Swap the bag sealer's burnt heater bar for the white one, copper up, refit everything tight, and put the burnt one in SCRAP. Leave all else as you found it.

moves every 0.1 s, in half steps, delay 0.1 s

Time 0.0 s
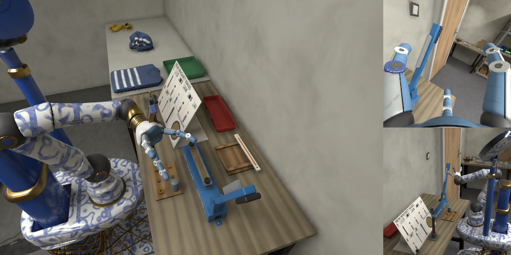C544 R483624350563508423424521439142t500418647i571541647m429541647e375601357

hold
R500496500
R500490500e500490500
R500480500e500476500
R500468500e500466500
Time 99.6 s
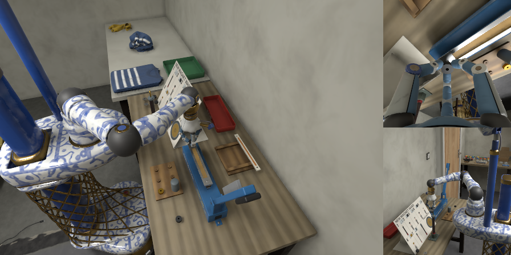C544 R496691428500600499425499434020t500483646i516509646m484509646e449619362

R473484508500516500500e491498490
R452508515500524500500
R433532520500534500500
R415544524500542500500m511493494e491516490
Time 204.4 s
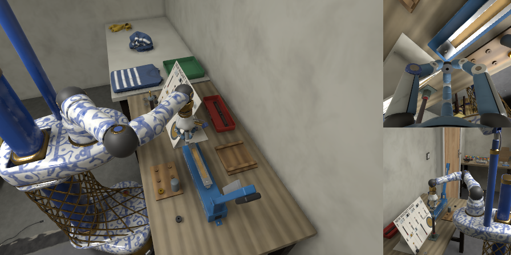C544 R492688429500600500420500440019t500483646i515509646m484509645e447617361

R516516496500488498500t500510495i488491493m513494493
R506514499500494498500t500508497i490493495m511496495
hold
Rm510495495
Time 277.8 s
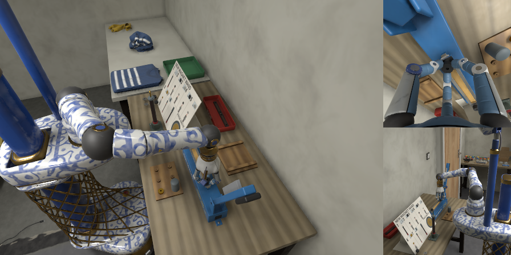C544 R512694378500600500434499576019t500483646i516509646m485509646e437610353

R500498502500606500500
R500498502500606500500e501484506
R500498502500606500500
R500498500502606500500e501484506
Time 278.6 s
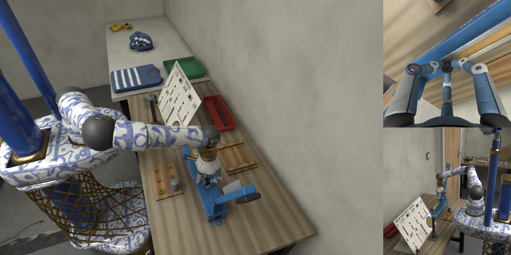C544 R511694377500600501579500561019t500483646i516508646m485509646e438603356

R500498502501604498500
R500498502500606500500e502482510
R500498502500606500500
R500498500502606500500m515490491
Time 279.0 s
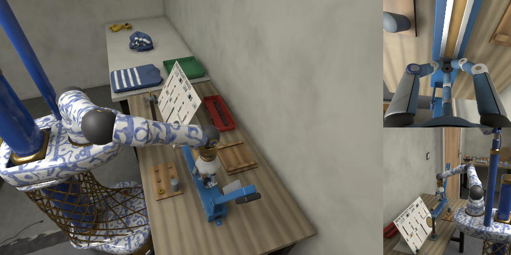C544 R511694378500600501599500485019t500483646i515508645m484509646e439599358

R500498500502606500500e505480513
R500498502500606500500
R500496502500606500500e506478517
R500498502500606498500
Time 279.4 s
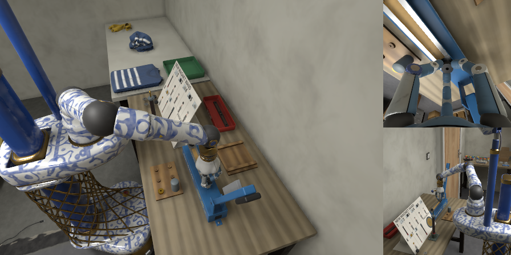C544 R511694378500600501557501418019t500483646i515509645m484508646e440594361

R500498500500606498500e506480517
R500496500500606500500
R500496500502606500500
R500498502500604500500e507480523
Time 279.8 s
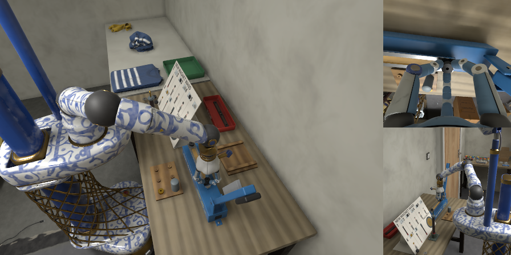C544 R511694378500600500479500402019t500483646i515509646m484509646e442590366

R500498502500598500500
R500496500500560500500
R500496500500520500500
Rt500510495i488492493m512492493
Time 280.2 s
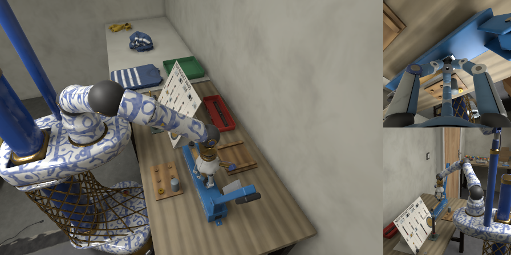C544 R512694378500600500423500436019t500483646i516509646m484509646e444586370

Rt500508496i491494495m510493495
hold
hold
R500496500500498500500t500504498i495497497m505496497
R500496502500494500500t500501500i499500500m501500500
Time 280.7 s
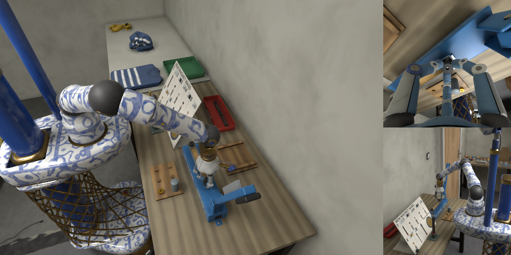C544 R512694378500600500423500436020t500483646i516509646m484509646e444586370

R500494502500488500500t500499500i501500500m499500500
R498494500500476500500t500498500i501500500m499501500
R498496500500446500500t500498499i502500499m498501499e492510483
R500498500500414500500t500497500
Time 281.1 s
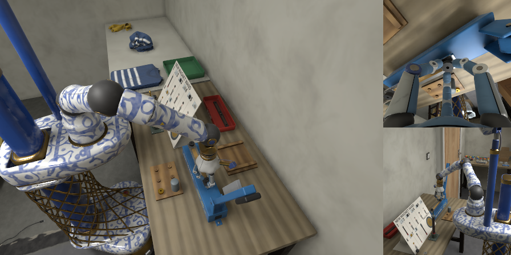C544 R511693378500600500434500425024t500481646i518511646m482510646e443586370

R500500498500400500500i502501500e490520476
R500500500500398500500t500497500m499501500
R500500500498400500500m499501501e491522478
R500500500498398500500t500498501m499501501
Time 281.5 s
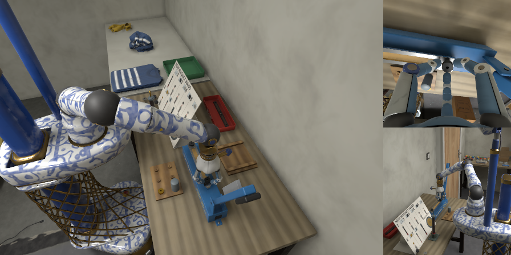C544 R512693378500600501503501400028t500478646i520511646m481511646e441590365

R500500498500398500500t500498501m499501501
R500500500500398500500i501500500e491522481
R500500500500398500500m499500500
R498500500500398500500e494524483
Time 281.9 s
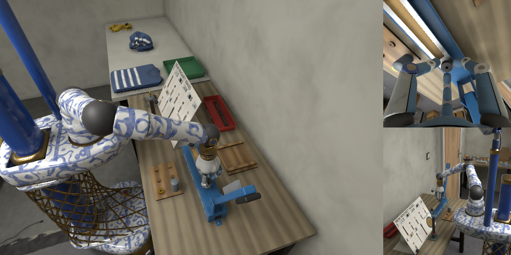C544 R512693378501600501573500432031t500476647i520512646m480512647e440595361

R500500500500398500500
R500500500498398500500e497522488
R500500500498398500500
R500500500500398500500
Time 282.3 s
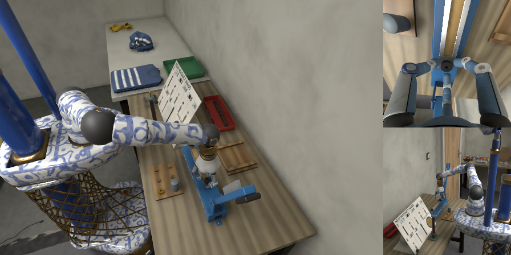C544 R511693378500600501600500503032t500476647i521511646m479512647e438600357

R500500500500398500500e498520490
R500502500498400500500
R500500500498398500500e498520492
R498500500500398500500
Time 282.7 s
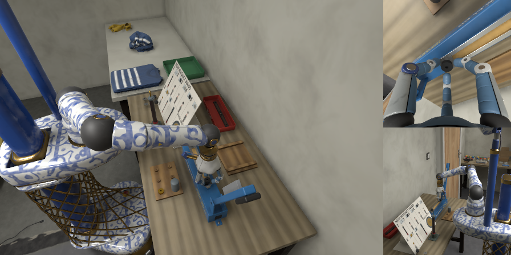C544 R512694378500600501569499573032t500476647i521511646m479512647e438603355

R500500500500398500500e496516493
R500500500498398500500
R500502500498398500500e499518494
R500502500500398500500
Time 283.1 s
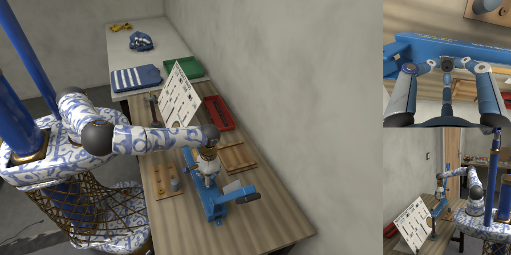C544 R511694378500600501497499600032t500476647i521511646m479512647e437607354

R500502500500398500500
R500502500498398500500e499514496
R500502502498398500500
R500502500500406500500e497516495
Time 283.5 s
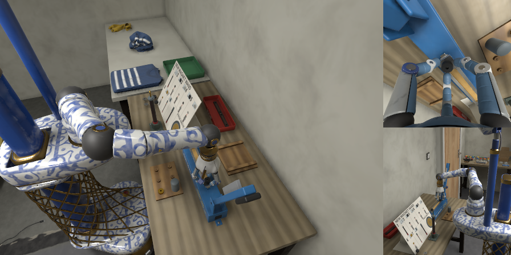C544 R511694378500600500434500575032t500476647i521511646m479512647e437611353

R500500500500442500500
R500500500500480500500
hold
hold
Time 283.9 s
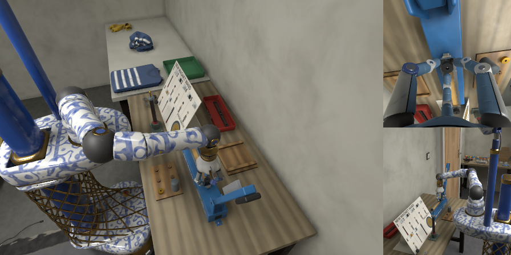C544 R512694378500600500408500538032t500476647i521511646m479512647e437613352

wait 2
R500500500500502500500t500506500i496498501m505498500
hold
R500500500500504500500t500506500i496498500m505498500
R498500500500508500500t500502499m502499499
R498500500500514500500t500511495i486492493m513492493
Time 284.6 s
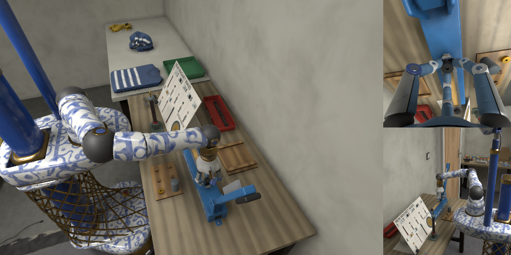C544 R512694378500600500408500540023t500481647i518510647m483510647e437613352

R500500500500526500500t500518491i478488487m520488487
R500500500500558500500t500517492i480490489m519489489
R500498500500590500500i481490489m518489490e500494502
R500498500500602500500t500516492i481489488m518489489
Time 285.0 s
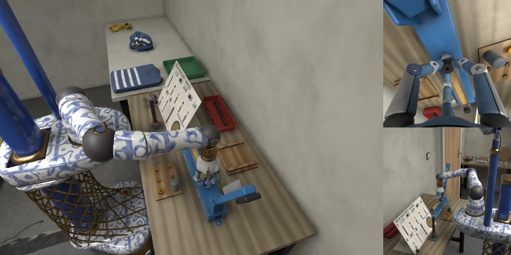C544 R512695378500600500421500562019t500483646i516509646m485509645e437611353

R500498500502604500500t500518490i478488486m520487487
R500498502502604500500t500519489i477487484m522486485e501486504
R500498502500604500500t500520489i476487484m523486485
R500498502500604500500i476486484m523486484e501484506
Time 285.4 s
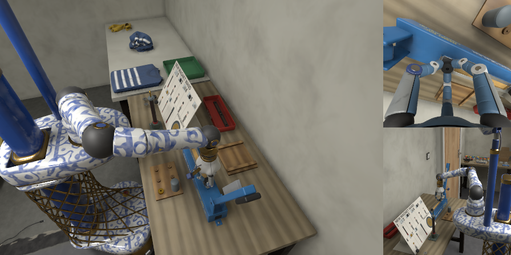C544 R511695377500600501489499599019t500483646i515509646m485509646e437609353

R500498502500604500500t500521488i475486483m524485483
R500498502502606500500e499486504
R500498502502606500500
R500498502500604500500e501486506
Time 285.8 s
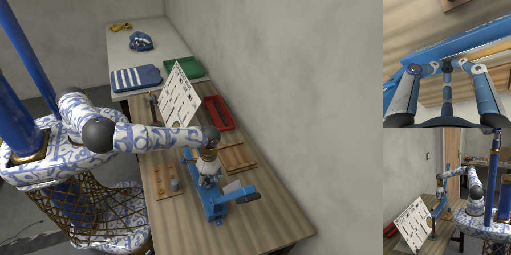C544 R511695377500600501564500577018t500483646i515508646m485509645e438605355

R500498502500604500500
R500498502502604500500
R500496502501604498500e502482508
R502498501500604498500
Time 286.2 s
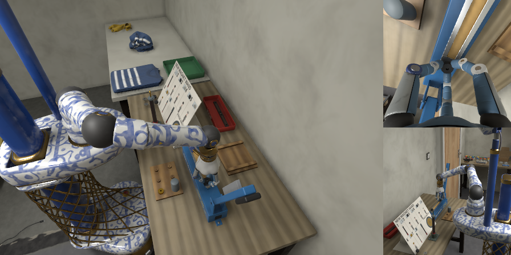C544 R511695378500600501600500508018t500483646i515508646m485509645e439601357

R502498501500604500500e505480513
R502496501502604500500i474486482m524484483
R502496501501606498500e503480512
R502496501500606498500
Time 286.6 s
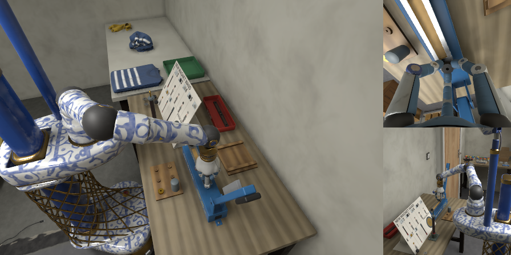C544 R511695378500600501575501434018t500483646i516508646m486510645e440597360

R502496501500598500500
R502496501500560500500i473487482m523482483
R500496500500520500500i472490482m522479482
R500496500i472492483m521477482
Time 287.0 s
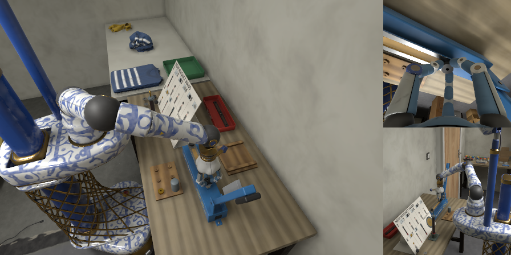C544 R511695378500600500519500402018t500484646i516505645m487513645e441593363

hold
Ri472493483m520476482
hold
Ri471495483m520476482
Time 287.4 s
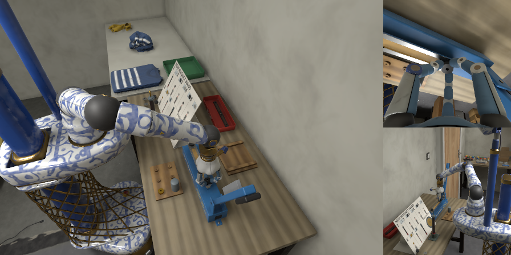C544 R511695378500600501518500402018t500484646i516505645m486512646e441593363

hold
hold
R500496500500518498500t500525485i465491477m529477476e498498499
R500496500500534498500t500527483i464491475m530476474
R500496500500538500500
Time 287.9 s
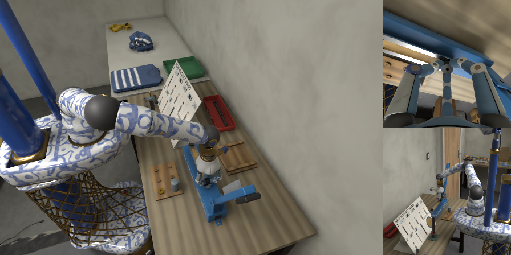C544 R512695378501600500513500401018t500484646i516505645m485509646e441593363

R500496500500536500500
R500496500500536500500t500526484
R500494500500536500500i463492475m528472474
R500496500500524500500
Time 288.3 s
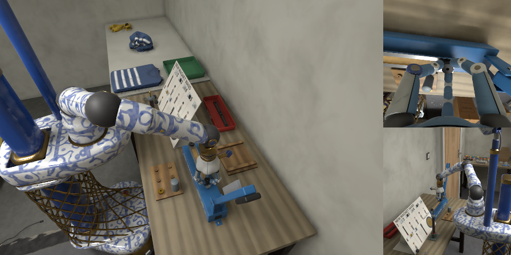C544 R511695378500600500486500401018t500484645i517505645m487512645e442591365

Re497502497
Ri463494475m526471473
hold
R500496500500504500500t501529481i459492470m531469467
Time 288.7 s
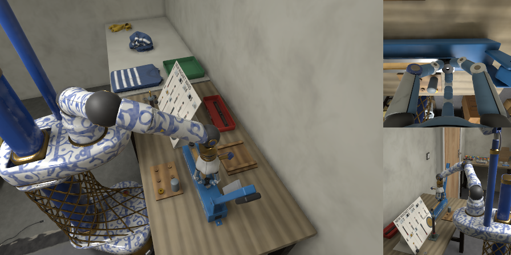C544 R511695378500600500476500403018t500484645i517505646m487512645e442591365

R500496500500516500500t501534475i454488461m536467458
R500496500500528498500t501535474i454488460m536466456
R500494500500532498500t501535473i453488459m536466455
R500494500500532500500t501535474
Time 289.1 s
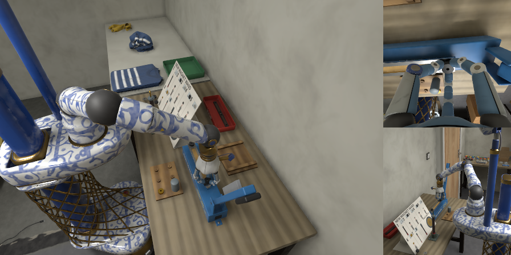C544 R511695378501600500467500406017t500485645i517505645m487512645e442590366

R502494500500532500500
R500494500500532500500
R500494500500522500500
Rt501534474i453490459m534464456
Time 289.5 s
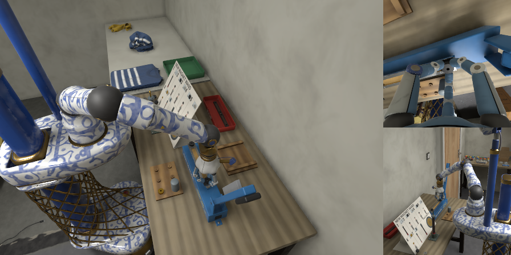C544 R512695378500600500446500416017t500485645i517505645m488513645e443589368

Rt501534474i454492460m534463456
hold
R496494501500502500500
R496494501500514500500t501534474i454493461m534462455e497500497
R496494501500526500500t501534474
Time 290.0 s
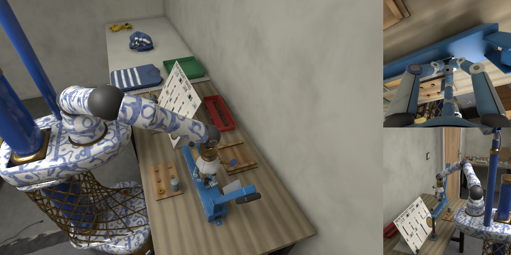C544 R512695378500600500443500418017t500485645i515504645m487513645e443588368

R496494501500532500500t501534474i454494461m534461455
R497494503500534500500t501534474i454495462
R496494501500534500500t502534475i453497462m532459455
R496494501500530500500t502533475
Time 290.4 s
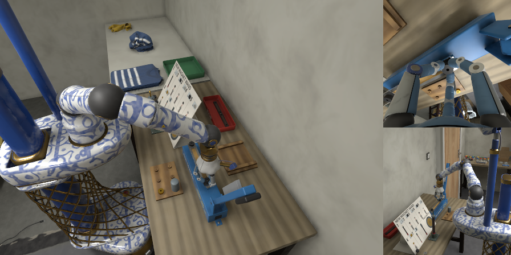C544 R512695378500600500427500432016t500486644i515502645m489516645e444588369

R496494501500520500500t502533475i453499463m530456455
Rt502533475
Rt502533475
Rt502533475i453500462
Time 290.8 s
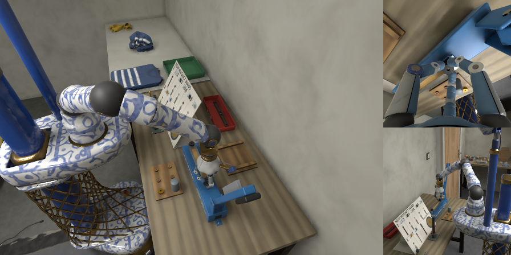C544 R512695378500600500418500442017t500486644i516500644m492518644e444587370

Rt502526483i458495467m529461461
Rt501509495i484500493m515484489
Rt500499500i501500500m500500501
Rt500499500i501501500m499501500
Rt500499500i500502500m498501500
